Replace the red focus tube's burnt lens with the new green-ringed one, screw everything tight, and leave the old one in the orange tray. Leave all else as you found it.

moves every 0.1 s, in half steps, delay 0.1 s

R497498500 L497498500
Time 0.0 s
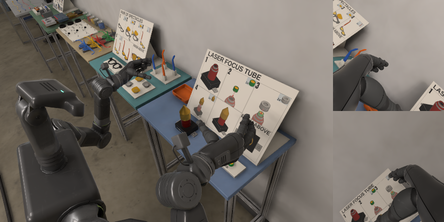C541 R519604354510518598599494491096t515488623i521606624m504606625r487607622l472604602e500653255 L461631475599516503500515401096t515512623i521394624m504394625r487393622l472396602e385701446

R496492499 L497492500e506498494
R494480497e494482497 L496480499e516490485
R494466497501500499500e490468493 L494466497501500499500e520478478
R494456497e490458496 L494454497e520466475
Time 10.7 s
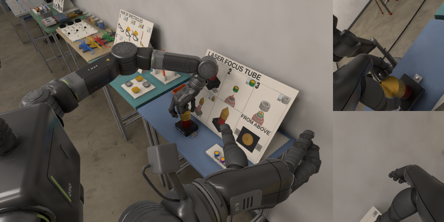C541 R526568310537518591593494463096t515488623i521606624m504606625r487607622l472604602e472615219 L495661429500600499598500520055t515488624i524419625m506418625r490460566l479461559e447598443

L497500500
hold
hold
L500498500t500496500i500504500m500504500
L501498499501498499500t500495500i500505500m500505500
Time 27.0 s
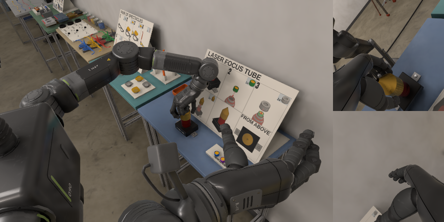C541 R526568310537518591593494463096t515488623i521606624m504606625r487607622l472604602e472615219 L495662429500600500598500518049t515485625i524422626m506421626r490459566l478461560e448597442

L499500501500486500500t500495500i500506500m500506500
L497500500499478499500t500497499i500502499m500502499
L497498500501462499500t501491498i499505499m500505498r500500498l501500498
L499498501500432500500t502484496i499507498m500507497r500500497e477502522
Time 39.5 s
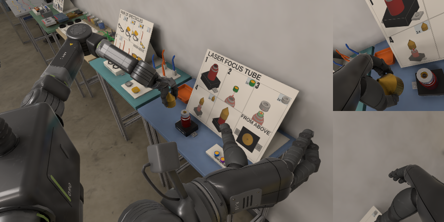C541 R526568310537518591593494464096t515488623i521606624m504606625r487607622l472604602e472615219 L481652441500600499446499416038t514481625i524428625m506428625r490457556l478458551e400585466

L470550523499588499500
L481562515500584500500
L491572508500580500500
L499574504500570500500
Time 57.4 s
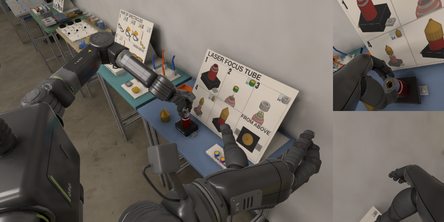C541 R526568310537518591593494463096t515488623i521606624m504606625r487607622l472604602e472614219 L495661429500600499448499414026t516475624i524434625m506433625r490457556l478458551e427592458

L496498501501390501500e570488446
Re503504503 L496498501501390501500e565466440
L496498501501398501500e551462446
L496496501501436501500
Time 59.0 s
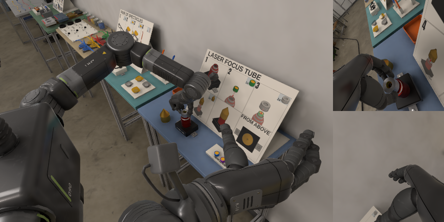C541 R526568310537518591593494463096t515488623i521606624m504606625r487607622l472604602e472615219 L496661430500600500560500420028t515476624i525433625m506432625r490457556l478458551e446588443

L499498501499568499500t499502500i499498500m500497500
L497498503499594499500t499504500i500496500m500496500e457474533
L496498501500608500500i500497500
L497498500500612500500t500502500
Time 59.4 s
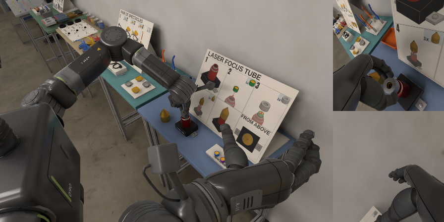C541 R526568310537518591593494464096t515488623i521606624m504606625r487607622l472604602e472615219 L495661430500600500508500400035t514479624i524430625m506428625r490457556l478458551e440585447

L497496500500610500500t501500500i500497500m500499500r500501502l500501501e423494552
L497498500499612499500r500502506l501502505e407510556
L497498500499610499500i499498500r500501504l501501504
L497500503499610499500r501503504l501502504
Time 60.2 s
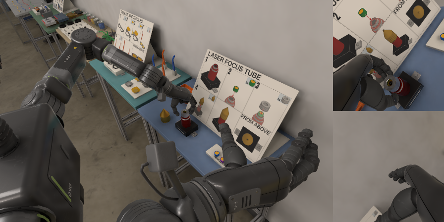C541 R525568310537518591593494464096t515488623i521606624m504606625r487607622l472604602e472615219 L495661430499600500400499490038t515480624i523426625m506427625r490460565l479462558e406588465

L503498503499562499500l500499501
L500500503500560500500l500499501
L500498503500560500500
L500498503500564500500
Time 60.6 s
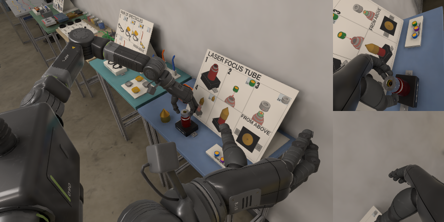C541 R525568310537518591593494463096t515488623i521606624m504606625r487607622l472604602e472615219 L495661430499600500407499537038t515480624i523426625m506427625r490460566l478461559e404588465

L500498500499566499500
L500498497499566499500
L500498497500578500500
L500498500500592500500
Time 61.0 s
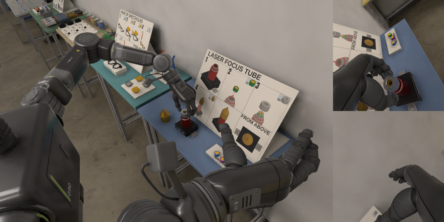C541 R525568310537518591593494463096t515488623i521606624m504606625r487607622l472604602e472615219 L495661430499600500436499577038t515480624i523426625m506427625r490460566l478461559e408593465

L500498500499602499500e580510470
L501498499500610500500
L500498497500612500500
L499500499500612500500e592508442
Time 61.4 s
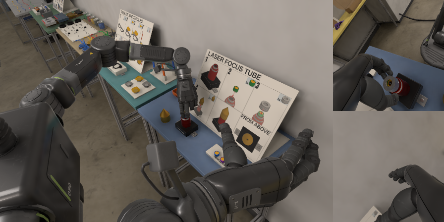C541 R525568310537518591593494463096t515488623i521606624m504606625r487607622l472604602e472615219 L495661430500600500508500600038t515480624i523426625m506427625r490460566l478461559e424596459

L499500499503612500500
L499498499503612500500e576498438
L497498500503612500500
L499498501504612499500e545484454
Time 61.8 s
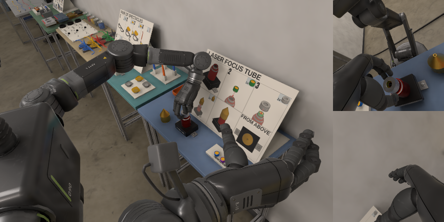C541 R526568310537518591593494463096t515488623i521606624m504606625r487607622l472604602e472615219 L495661430500600499579501562038t515480624i523426625m506427625r490460566l478461559e442597447

L499498501504584499500
L499496504504538501500
hold
hold
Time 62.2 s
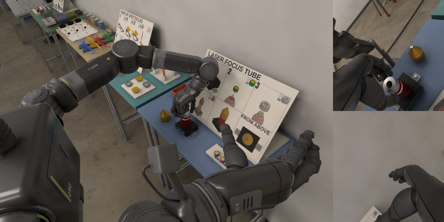C541 R526568310537518591593494463096t515488623i521606624m504606625r487607622l472604602e472615219 L495661430500600500598500518038t515480624i523426625m506427625r490460566l478461559e448595441

hold
L499498499501498499500t500495500i500505500m500505500
L499498499500496497500
L499498499499492499500t500495500i500505500m500505500
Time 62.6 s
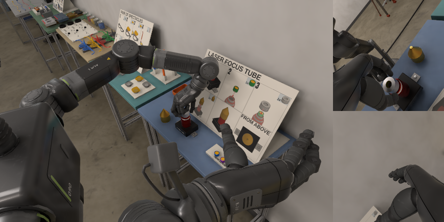C541 R526568310537518591593494463096t515488623i521606624m504606625r487607622l472604602e472615219 L496661430500600501598500519034t515478624i523429625m506429625r490460566l478461559e448595441

L497498500500486500500t500496500i500505500m500502500
L499498501500476500500t500501500i500501500m500501500
L499498501500462500500t501495499i500502499m500502499r500500499
L499500501500432500500t502489497i499504498m500505498r500500497l501500498e477504522
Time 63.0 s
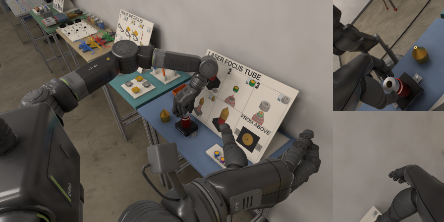C541 R526568310537518591593494463096t515488623i521606624m504606625r487607622l472604602e472615219 L496661430500600501595500533030t514476624i524431626m506431626r490460566l478461559e448596442

L497498503500404500500t502485496i499506498m500507497
L497498503499390499500t502487497i499506499m500507498r500500497l501499497
L497498503499388499500i499507499r500500497e425500561
L497496503500390500500r500500497l501500498
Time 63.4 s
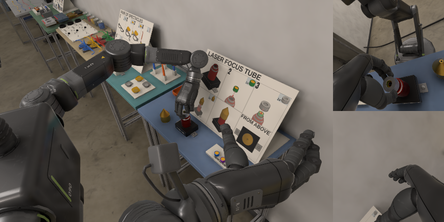C541 R526568310537518591593494464096t515488623i521606624m504606625r487607622l472604602e472615219 L496661430500600501551500586027t515474624i524432625m506431625r490460563l479460557e439598450

L497496503500388500500r500500497l500500498e407488556
L497498503500386497500m500508497r500500497l500500498
L496498501500390497500
L497496500499400499500r500499497l500499498e419484531
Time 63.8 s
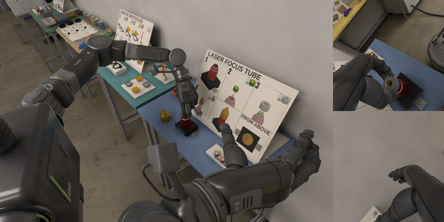C541 R526568310537518591593494463096t515488623i521606624m504606625r487607622l472604602e472615219 L495661430499600501480499598027t515473624i524431625m506431625r490460560l479460554e420596461

Re499496499 L499498501499410499500e439470517
L499498501501420499500
L499498501501430499500t500488497r500499499l500499498
L499498501501438499500
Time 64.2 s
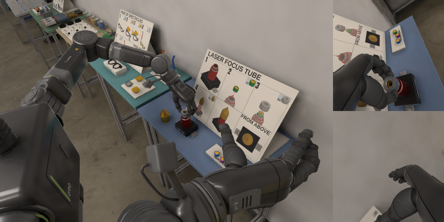C541 R525568310537518591593494464096t515488623i521606624m504606625r487607622l472604602e471614219 L495661430499600500422499563027t516474624i524432625m507431625r490459557l478459552e407591465

L497498500501440499500e487490501
L497498500500438500500m499507498r499498499e490514504
L499498501500436500500e494528506
L499498501500434500500e506528503
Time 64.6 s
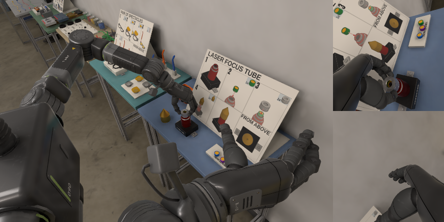C541 R525568310537518591593494463096t515488623i521606624m504606625r487607622l472604602e471614219 L495661429499600499401499516027t515473624i524432625m506431625r490458556l478458551e403589466

L499498501500426500500
L499498501500414500500
L499498501500406500500
L501498501500396500500
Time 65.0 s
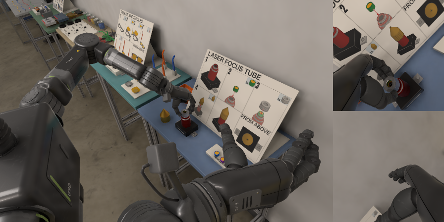C541 R525568310537518591593494463096t515488623i521606624m504606625r487607622l472604602e471614219 L495661429500600499405499467027t515474624i524431625m506431625r490457556l478458551e408593465

L500498503501390501500e598490461
L499498501501388501500
L499498501501388501500
L499498501500388503500e579508449
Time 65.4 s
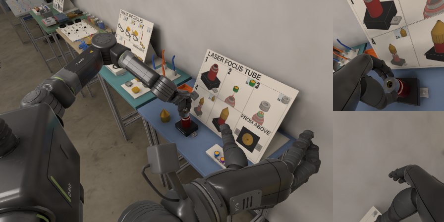C541 R526568310537518591593494463096t515488623i521606624m504606625r487607622l472604602e472615219 L495661429501600499467499406027t515475624i524433625m506432625r490457556l478458551e427593458

L499500501500388503500e570488446
Re501504501 L497500500500388503500e565466440
L497498500501398501500e551464446
L497498500500436500500
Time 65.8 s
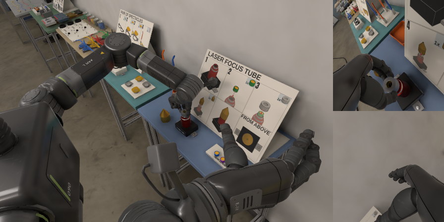C541 R526568310537518591593494463096t515488623i521606624m504606625r487607622l472604602e471614219 L496661429500600500547500412027t514475624i523433625m506432625r490457556l478458551e442590446

L499498501500476500500
L496498501t502489498i500504499m500506498
Lt502491498i500503499m500504499
Lt501493499i500502499m500503499
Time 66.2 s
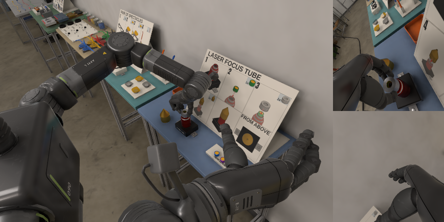C541 R525568310537518591593494463096t515488623i521606624m504606625r487607622l472604602e471614219 L495661429500600500563500423027t515475624i524433625m506432625r490457556l478458551e446589443

L499498501500504500500t500497500i499501500m500501500
L499498501500510500500t499500500i499500500m500499500
L499498501499524499500t499501500i500499500m500499500
L496500501499544499500t500502500i500498500m500498500e484484512
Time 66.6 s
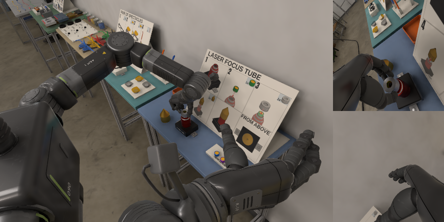C541 R526568310537518591593494463096t515488623i521606624m504606625r487607622l472604602e471614219 L496661429500600500559500419030t515476625i523431625m506431625r490457556l478458551e446588443

L496500501500572500500t500502500i500498500m500497500
L499498501501598499500t500503500i500497500m500497500
L499496501500608497500e443480544
L496498501500610500500i500498500m500499500r500501502l500501501
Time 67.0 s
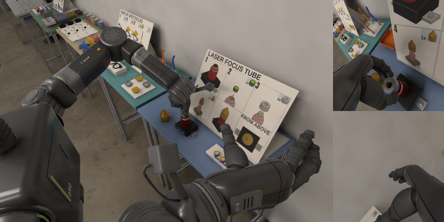C541 R526568310537518591593494464096t515488623i521606624m504606625r487607622l472604602e472615219 L496661429500600500503500400035t514479624i524429625m506428625r490457556l478458551e440585448

L496496501500612500500m500499500r500502506l501502505
L497500500500612500500t501500500i500499500r500501505l501503505
L499498501499610499500r501503505l501501506
L497498503499608499500r501502504
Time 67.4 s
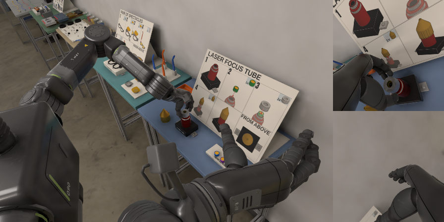C541 R525568310537518591593494464096t515488623i521606624m504606625r487607622l472604602e471614219 L495661429499600500429499430037t515479624i524427625m506427625r490459561l479461555e423584459

L497496503499598499500r500501503l500500503
L499498501499584499500
L501498501499576499500r500499501l500500501
L501498501499568499500r500499501
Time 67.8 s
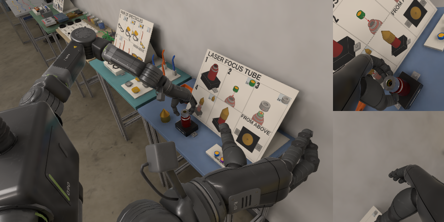C541 R525568310537518591593494464096t515488623i521606624m504606625r487607622l472604602e471614219 L495661429499600500400499493037t515479624i524427625m506427625r490461565l478461559e406587465

L501498501499562499500r500499501
L500498503500560500500r500500501
L500498503500560500500
L501498501500562500500
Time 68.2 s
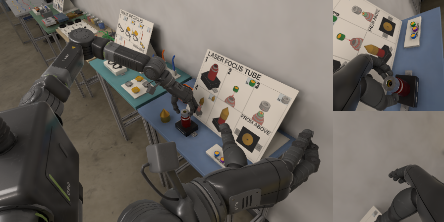C541 R525568310537518591593494463096t515488623i521606624m504606625r487607622l472604602e471614219 L495661430499600501408499539037t515479624i524427625m506427625r490460566l479461559e404588466

L500498500500566500500
L499498499499570499500
L499498499499582499500
L500498500500594500500
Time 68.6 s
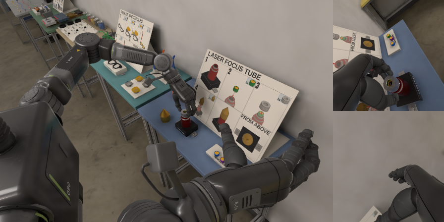C541 R525568310537518591593494463096t515488623i521606624m504606625r487607622l472604602e471614219 L495661430499600500438499579038t515479624i524427625m506427625r490460566l479461559e408593465

L501498499500604500500e586514468
L501500499500610500500
L500498497500610500500e597506448
L499498499501612501500
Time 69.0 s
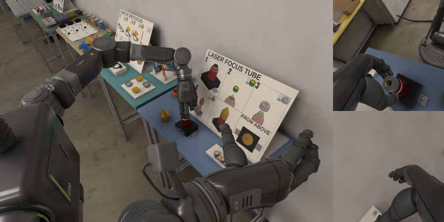C541 R526568310537518591593494463096t515488623i521606624m504606625r487607622l472604602e472615219 L495661430500600500511500599038t515479624i524427625m506427625r490460566l479461559e425597459

L499498499503614500500
L499498499503614500500e573494438
L497498500503614500500
L499496501504608499500
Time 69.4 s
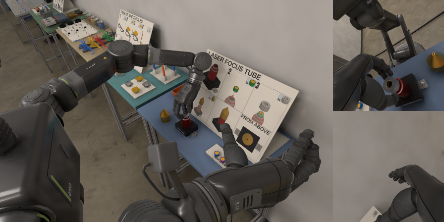C541 R526568310537518591593494463096t515488623i521606624m504606625r487607622l472604602e472615219 L496661429500600499581500558038t515479624i524427625m506427625r490460566l479461559e443597447

L499498501503574500500e525490474
L499498504503530500500
L499498504503508500500
hold
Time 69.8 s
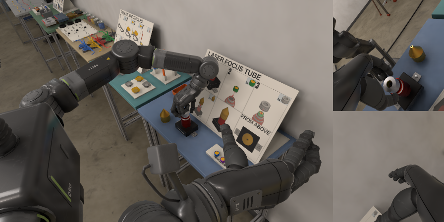C541 R526568310537518591593494463096t515488623i521606624m504606625r487607622l472604602e472615219 L496661429500600499598500518038t515479624i524427625m506427625r490460566l479461559e448595442

Lt500498500i500501500m500502500
L497498500503498500500t500495500i500505500m500505500
L497498500501496499500t500495500m500505500
L497498500500492500500t500495500i500505500m500505500
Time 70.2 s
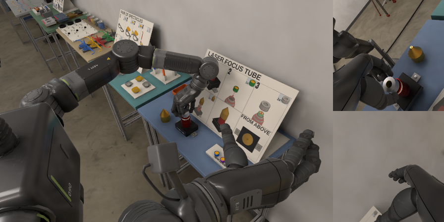C541 R526568310537518591593494463096t515488623i521606624m504606625r487607622l472604602e472615219 L496661430500600501598500518034t515478624i524428625m506429625r490460566l479461559e448595441

L499498501500488500500t500501500i500505500m500501500
L499500501500478500500t500501500i500505500
L499500501500466500500t501495499i500501500m500503499
L499498501500438500500t501489498i499503499m500506498r500499498l500500498e480504519
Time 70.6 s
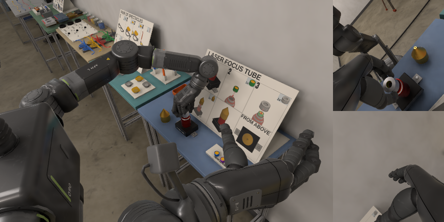C541 R525568310537518591593494463096t515488623i521606624m504606625r487607622l472604602e472615219 L495661430500600501596500528030t515476625i524433626m506431626r490460566l479461559e448596442

L499498501499410499500t501486497i499505498m500507498r500500497
L499498501499394499500t501490498i499505498m500506498l501500497e444504551
L496498501500388500500t500490498i499506498m500507498r500500497
L496496501500388500500t501489497i499507498m500508497r500500497l501499498e417494561
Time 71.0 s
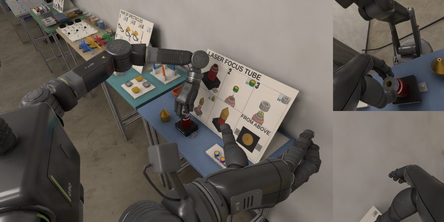C541 R526568310537518591593494464096t515488623i521606624m504606625r487607622l472604602e472615219 L496661430500600501563500578026t515473624i524432625m506431626r490460563l479461557e440597449

L499496501499388499500t501487496r500500497l501499498
L499496501500390497500r500500497l500500498
L499496501500390497500t501488497i498507498l500500498e406484543
L499496501499396499500i498508498r500499497l500500498
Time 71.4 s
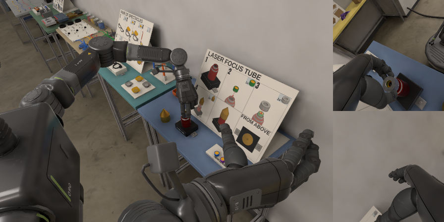C541 R525568310537518591593494464096t515488623i521606624m504606625r487607622l472604602e472615219 L495661430498600501474499597026t515473624i524432625m506431625r491460560l479460554e421597461

Re500502500 L499496501500410497500e435474518
L500496503501418499500
L500496503501428499500r499499499l500499499
L499498501501436499500
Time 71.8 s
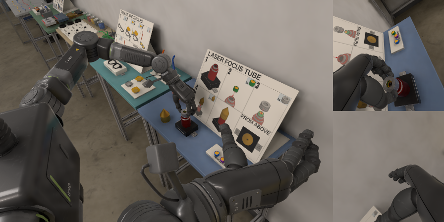C541 R525568310537518591593494463096t515488623i521606624m504606625r487607622l472604602e472615219 L495661429498600500420499560026t516473624i524432625m506431625r491459557l479460552e407591465

L499498501501440499500
L497498503501440499500r500499499l500499499e487508504
L499498501500436500500e491524505
L497498503500432500500
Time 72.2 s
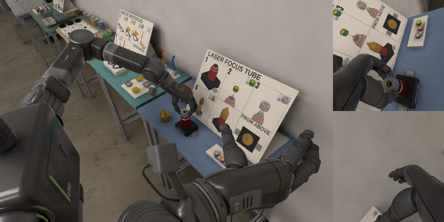C541 R525568310537518591593494463096t515488623i521606624m504606625r487607622l472604602e472615219 L495661429499600499402499519026t516473624i524432625m506431625r490458556l478458551e403589466

L499498501500428500500
L499498501500418500500
L499496501501408501500t499488497r500499500
L499498501501398501500
